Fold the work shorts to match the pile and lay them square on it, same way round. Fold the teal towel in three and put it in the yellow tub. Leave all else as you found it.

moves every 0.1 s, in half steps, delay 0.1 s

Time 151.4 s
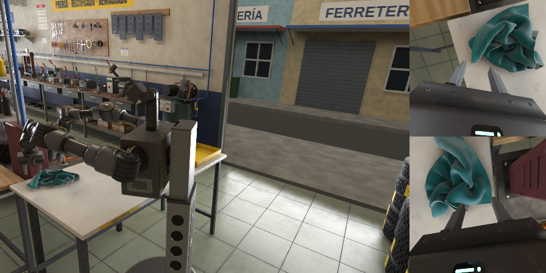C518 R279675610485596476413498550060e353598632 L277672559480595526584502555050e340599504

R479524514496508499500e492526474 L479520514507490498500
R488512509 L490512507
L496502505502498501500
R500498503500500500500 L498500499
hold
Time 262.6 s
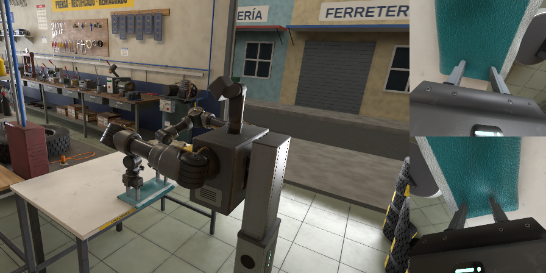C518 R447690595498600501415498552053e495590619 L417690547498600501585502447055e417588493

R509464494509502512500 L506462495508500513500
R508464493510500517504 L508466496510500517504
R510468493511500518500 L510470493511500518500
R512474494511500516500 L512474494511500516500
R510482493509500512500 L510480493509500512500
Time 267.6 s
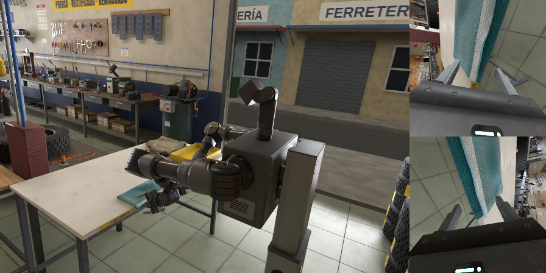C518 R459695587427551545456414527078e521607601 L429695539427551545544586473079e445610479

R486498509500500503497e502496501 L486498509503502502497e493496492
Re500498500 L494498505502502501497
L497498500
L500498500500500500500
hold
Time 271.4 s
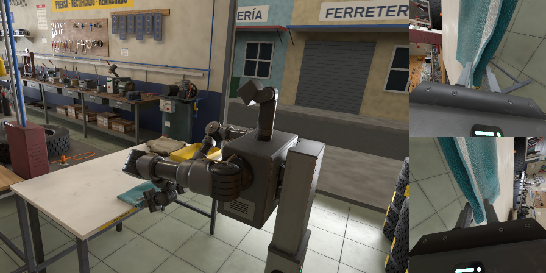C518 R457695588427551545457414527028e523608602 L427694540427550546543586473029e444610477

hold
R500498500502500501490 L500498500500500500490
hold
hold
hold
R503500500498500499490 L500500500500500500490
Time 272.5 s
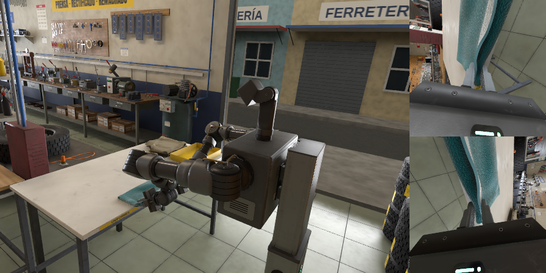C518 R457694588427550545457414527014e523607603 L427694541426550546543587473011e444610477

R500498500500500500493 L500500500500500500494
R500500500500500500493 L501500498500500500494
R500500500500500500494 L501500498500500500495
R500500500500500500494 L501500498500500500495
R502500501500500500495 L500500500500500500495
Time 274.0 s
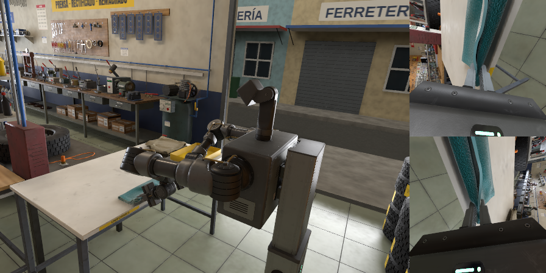C518 R455686589430557543452418530009e527603607 L426685542430556543548583470010e441603473

R486436505491500486500 L488436506490500483500
R488438503490500483500 L488438503490500483500
R485436504489500482500 L486436502490500483500
R486436502489502482500 L486436502489500484500
R489436502489502484500 L487436500489500484500
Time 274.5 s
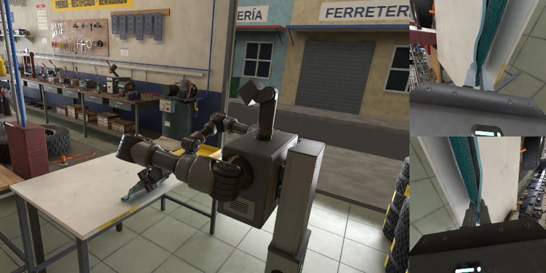C518 R452670590438568538442427536009e527590608 L423670543438568539558573464010e440589469

R490436500489500484500e502440491 L488436499489500484500
R491436498489500484500e503440490 L491436496490500483500
R492436494490500483500e501448488 L494436495489498484500
R494436491490500483500e501456488 L493436492491498486500
R494436491491500486500e499454484 L493436492491500486500
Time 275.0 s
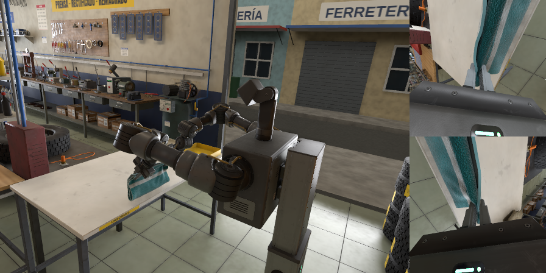C518 R450656590447579532433438541009e528577605 L421655542447579532567562458010e440577466

R492436491491500486500 L492434491491500486500
R491436488491500486500 L492436487491500486500
R494440488491500486500 L494440488492500487500e512454491
R494446488492500487500e498454473 L494446488492500487500e516450492
R497456490494500491500e498454473 L496456492493500490500e518454496
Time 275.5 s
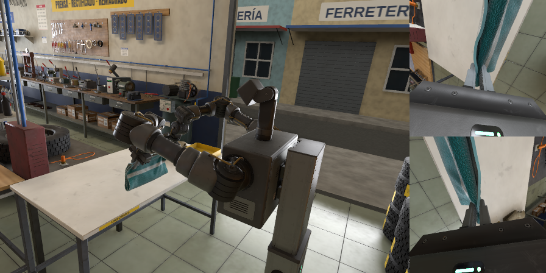C518 R448641587457586526427449545009e527567600 L419641540457586527573551455010e442566463

R498468493496502492500e498462476 L499468492495498494500e514464498
R501482496e500478487 L499482494498498496500
hold
R500500500498500499500
hold
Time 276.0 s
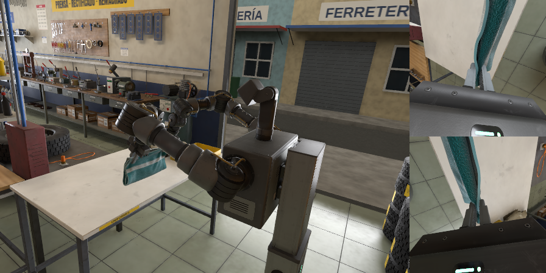C518 R448635586460588525425453547009e527562597 L418635538460588525575547454010e444561462

hold
hold
hold
hold
hold
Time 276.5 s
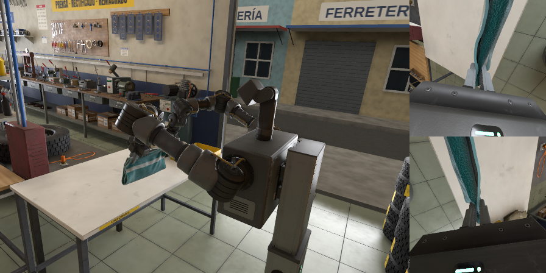C518 R448635586460589524425453547009e527562597 L418635538460588525575547454010e444561462

hold
hold
hold
hold
hold
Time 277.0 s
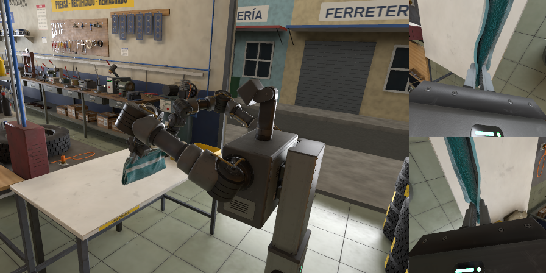C518 R448635586460589524425453547009e527562597 L418635539460588525575547454010e444562462

hold
hold
hold
hold
hold
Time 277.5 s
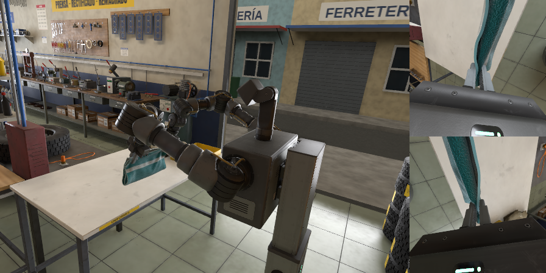C518 R448635586460589524425453547009e527562597 L418635539460588525575547454010e444562462

hold
hold
hold
hold
hold
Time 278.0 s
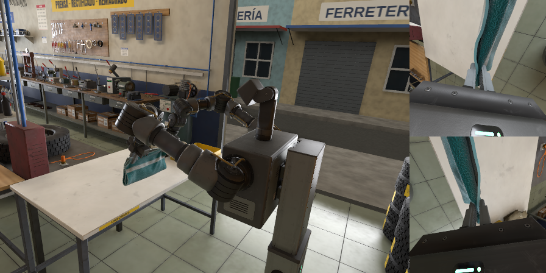C518 R448635586460589524425453547009e527562597 L418635539460588525575547454010e444562462

hold
B500500498
B500500493
B500500486
B500500477
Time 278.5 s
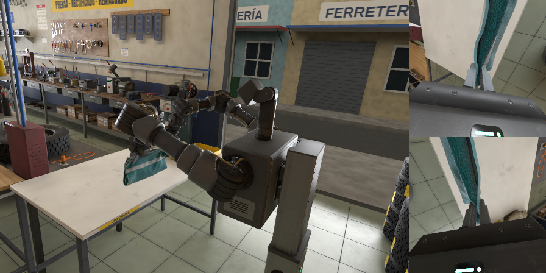C518 R449635587461589525425453548009e529562598 L419635540460588525575547453010e444562465

R502500504 L503498502 B500500469
B500500462
R503500502 L502498504 B500500455
R504500501 B500500448
L502500501500502500500 B500500442
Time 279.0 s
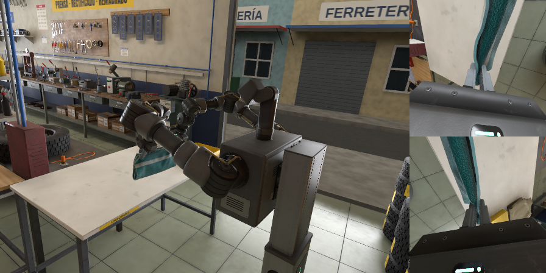C518 R464635602464589530432454557009e547562603 L429635560464588530568547444010e444561483

R503498502 B500500436
L503500500 B500500430
B500500426
B500500422
L502498501 B500500419
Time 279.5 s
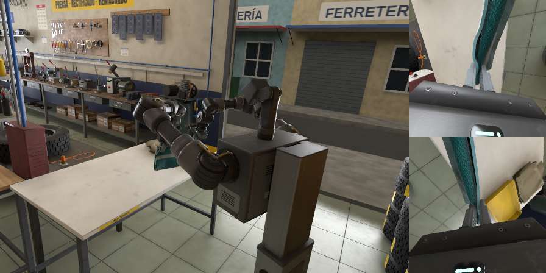C518 R498635625473589537447454571009e580562606 L453635592473588538553547429010e450562515

R503498500502502501500 B500500415
L503498500 B500500414
B500500411
B500500411
B500500410
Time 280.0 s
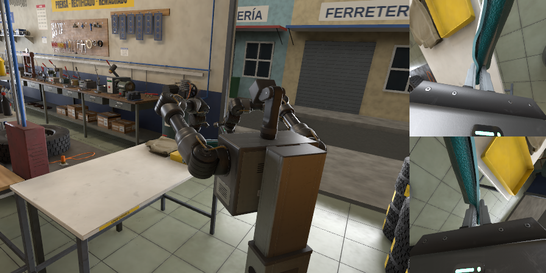C518 R547635641485588544472453584009e620562598 L495635623485588544529547416010e468562551

B500500411
B500500413
R501500498 B500500416
B500500417
B500500422
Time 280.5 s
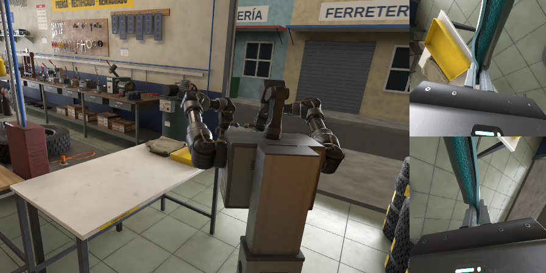C518 R600635641499588547499453588009e655562578 L544635640500588547502547412009e496562580

B500500425
R498498499 B500500431
B500500436
B500500442
B500500449
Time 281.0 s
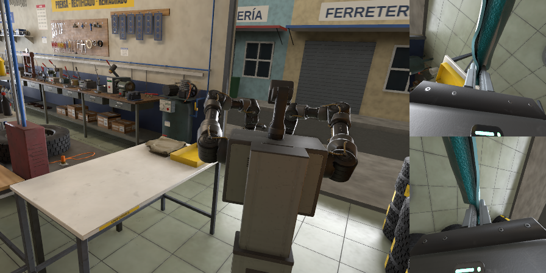C518 R640635629511588546521453586009e677562556 L586635642511588545480547414009e524562595

L497500500 B500500456
R497500500 B500500462
L496500499 B500500469
B500500477
L497498500 B500500485
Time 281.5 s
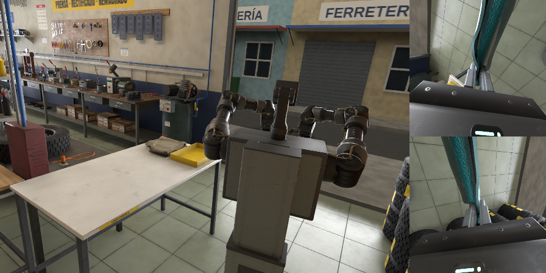C518 R661635619517588544533453582009e687562542 L610635639517588543468547418009e540562601

R497498500 L496498502
B503500498
B509500500
B517500500
B524500500
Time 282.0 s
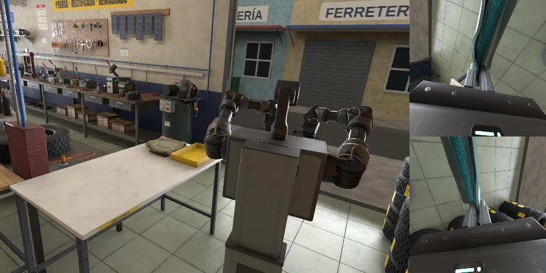C518 R664635618518588543534453581009e689562544 L613635640519588543466547419009e542562604

B532500500
B539500500
B546500500
R500502503 B551500499
B558500499
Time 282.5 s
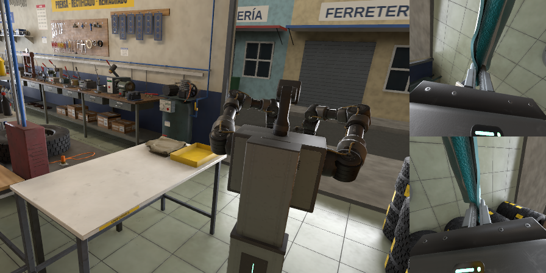C518 R672635636518588543534453581009e697562563 L620635658519588543466547418009e550562623

B562500499
B567500499
B569500498
B571500498
B573500498
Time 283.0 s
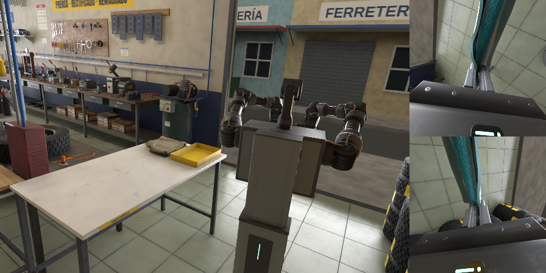C518 R685635667519588543535453581009e710562593 L634635688519588543466547419009e564562655

B574500499
B574500499
B573500499
B571500498
L500498497502500501500 B568500499
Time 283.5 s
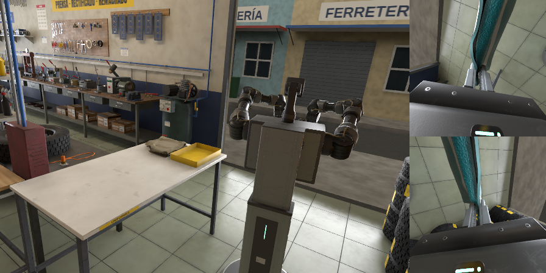C518 R700635701519588543535453581009e725562627 L649635723519588543465547419009e579562690

B564500499
B559500499
B555500499
L497498498 B549500499
B543500499
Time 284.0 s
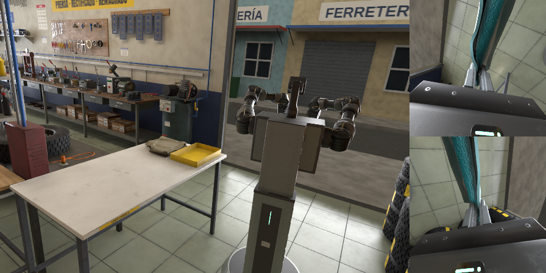C518 R713636729519588543535453581009e737562655 L662635751518588543465547419009e592561717

B536500499
B528500499
L498496496 B521500500
B514500500
hold
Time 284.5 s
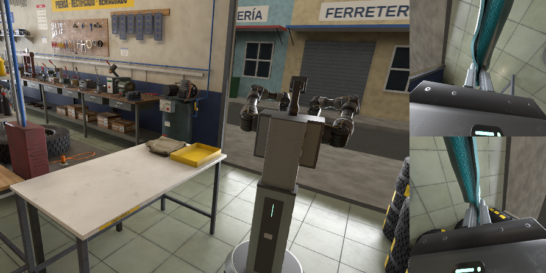C518 R720636744519588543536453581009e742562667 L669635766519588543465547419009e597561730

B502500504
B502500510
B504500519
B506500526
R498502506 L496502505 B508500534
